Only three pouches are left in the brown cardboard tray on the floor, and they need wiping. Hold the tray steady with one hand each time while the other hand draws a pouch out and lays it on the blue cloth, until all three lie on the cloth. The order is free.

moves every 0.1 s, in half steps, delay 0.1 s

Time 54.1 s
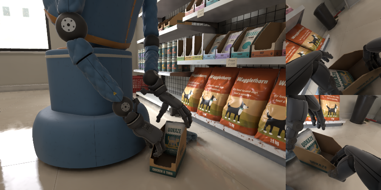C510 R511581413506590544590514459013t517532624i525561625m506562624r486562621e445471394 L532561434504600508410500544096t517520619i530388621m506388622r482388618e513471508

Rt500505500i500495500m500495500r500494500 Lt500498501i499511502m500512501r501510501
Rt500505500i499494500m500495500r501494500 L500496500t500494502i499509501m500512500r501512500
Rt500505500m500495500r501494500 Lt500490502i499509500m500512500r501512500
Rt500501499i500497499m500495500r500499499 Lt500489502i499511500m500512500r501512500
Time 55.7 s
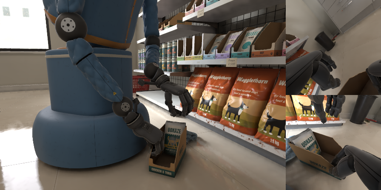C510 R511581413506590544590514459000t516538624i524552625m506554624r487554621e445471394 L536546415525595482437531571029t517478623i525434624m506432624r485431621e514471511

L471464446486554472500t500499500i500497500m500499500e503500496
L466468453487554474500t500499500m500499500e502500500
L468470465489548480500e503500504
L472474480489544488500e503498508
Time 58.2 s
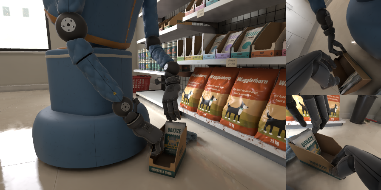C510 R511581413506590544590514459000t517538624i524552625m506554624r487554621e445471394 L533556433527596497541491591027t517475624i526431624m506431624r485431621e515470520

L510516528500502500500t500504500i500497501
L523538556500504500500m500497500
L522542545
L508534517
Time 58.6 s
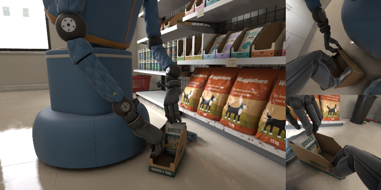C510 R511581413506590544590514459000t517538624i524552625m506553623r487553621e445471394 L536562441527596497542491590033t517478624i526428625m506428624r485428621e518469523

L497520496
L494508487
L492500485
L492498485
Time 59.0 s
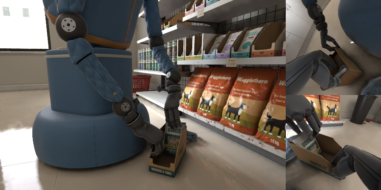C510 R511581413506590544590514459000t517538624i524552625m506553623r487553621e445471394 L535566439527596497542491590034t517479624i526428625m506428625r485428621e520470519

L492498485
L494498485
L494498487t500499500
L494498487t500497500
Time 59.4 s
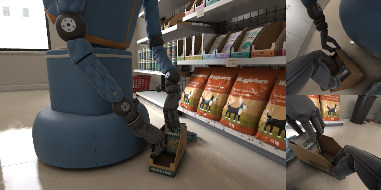C510 R511581413506590544590514459000t517538624i524552625m506554623r487553621e445471394 L534566437527596497542491590038t517483624i526428625m506428625r485428621e519470517

L492498485498500500500t500494500
L492498485t500492499
L493498489t501489499
Lt502487498
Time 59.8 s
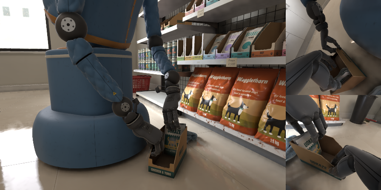C510 R510581413506590544590514459000t517538624i524552625m506553623r487553621e445471394 L533566435527596497542490590043t515487624i526428625m506428625r485428621e518470515

Lt502485498
Lt503483498
Lt503482498
Lt504481497
Lt504480497
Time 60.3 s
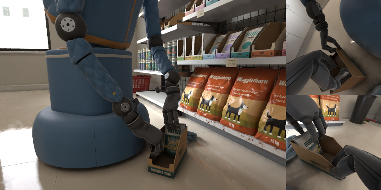C510 R510582413506590543590514459000t517538624i524552625m506553623r487553621e445471394 L534566435528596498542490590040t515485624i526428625m506428625r485428621e518470515

Lt504479496
Lt505479496
Lt505478496
Lt505478496
L494496499t505477496
L496492503t506477495
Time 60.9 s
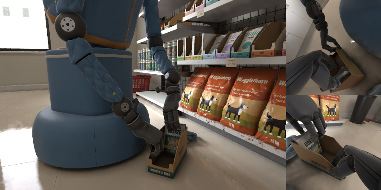C510 R510582412506590543590514459000t517538624i524552625m506553623r487553621e445471394 L534566435528596498542490590036t515481624i526428625m506428625r485428621e518470515

L496490503t506478495
L494490501
L500494502t498507502
L497498496t496516504
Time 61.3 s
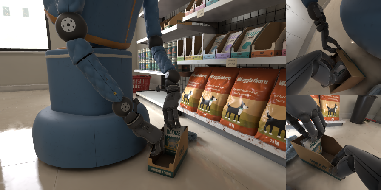C510 R511581413506590544590514459000t517538624i524552625m506553623r487553621e445471394 L534565436527596497542491590016t521460619i526428625m506428625r485428621e518470517

L495500491t496516504
L495500491t498510502
L495500491
L497500494
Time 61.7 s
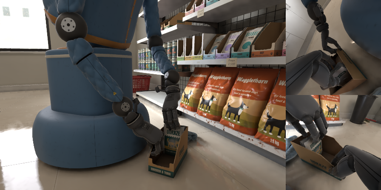C510 R511581413506590544590514459000t517538624i524552625m506553623r487553621e445471394 L533566434527596497542491590033t517478624i526428625m506428625r485428621e518470515

hold
hold
L498496500
hold
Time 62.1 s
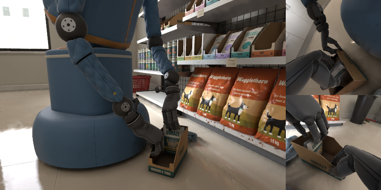C510 R511581413506590544590514459000t517538624i524552625m506553623r487553621e445471394 L533566434527596497542491590034t517478624i526428625m506428625r485428621e518470515

hold
hold
L504496501500504500500
L510494503500508500500
L511494506500508500500
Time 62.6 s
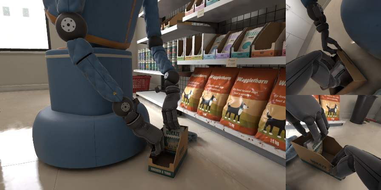C510 R511581413506590544590514459000t517539624i524552625m506553623r487553621e445471394 L533566433527596496544491589034t517478624i526428625m506428625r485428621e520470515

L505494507
L503494508
L503496508
L503496506
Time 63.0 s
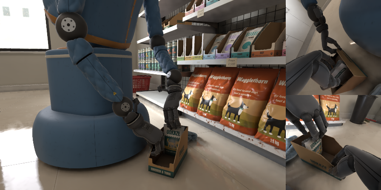C510 R511581413506590544590514459000t517539624i524552625m506553623r487553621e445471394 L534565435526596495547492588034t517478624i526428625m506428625r485428621e522470516

L505496507
L503498508
L503498506
L501496504
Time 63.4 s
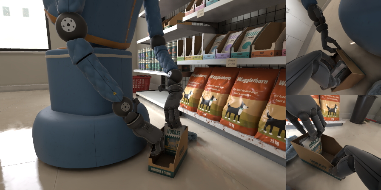C510 R511581413506590544590514459000t517539624i524552625m506553623r487553621e445471394 L535565437526596495547492588034t517478624i526428625m506428625r485428621e522470518

L503496504
L501498506
L501498506
hold
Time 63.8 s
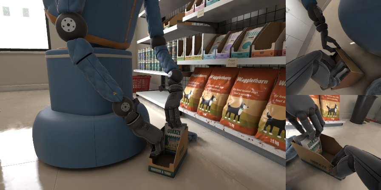C510 R511581413506590544590514459000t517539624i524552625m506553623r487553621e445471394 L536565438526596495547492588034t517478624i526428625m506428625r485428621e523469518

hold
hold
hold
L500488500487500506500
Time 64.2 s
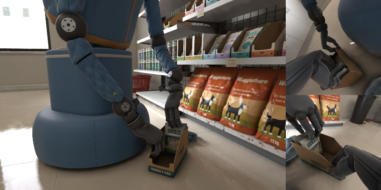C510 R511581413506590544590514459000t517539624i524552625m506553623r487553621e445471394 L536565438526596495547492588034t517478624i526428625m506428625r485428621e523469519

L500478502476500513500
L503476504474500513500e539486527
L501480504476500513500e518492519
L500484500478500511500e503498510
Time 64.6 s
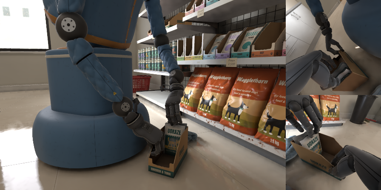C510 R511581413506590544590514459000t517539624i524552625m506553623r487553621e445471394 L536562438518596480547509588034t517478624i526428625m506428625r485428621e529467524

L497488494
Rt503518493i499491497 L491494489
L492496485
L492496485
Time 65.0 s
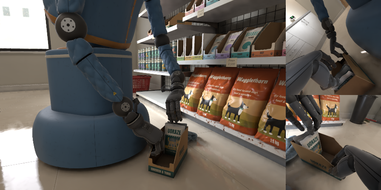C510 R511581413506590544590514459000t517539624i524553625m506553623r487553621e445471394 L535560436515595473546517587034t517478624i526428625m506428625r485428621e529467524

L492496487
L493496489
hold
hold
